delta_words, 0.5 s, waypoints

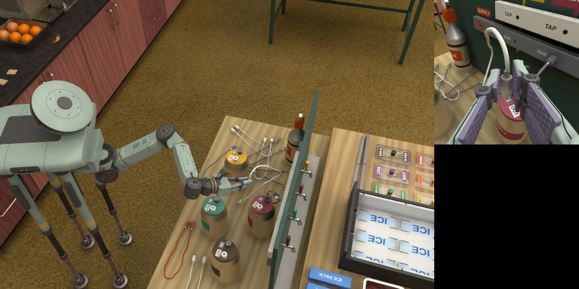R 63 1460 1085, 87 34 35, 39 -4 -92, 16. Base. Camera 1822, -3 75 67, 100 4 0

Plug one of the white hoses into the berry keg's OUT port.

R right 49 down 71 near 37 tipaway 6 cw 3 tipright 9 close 16 B500500500
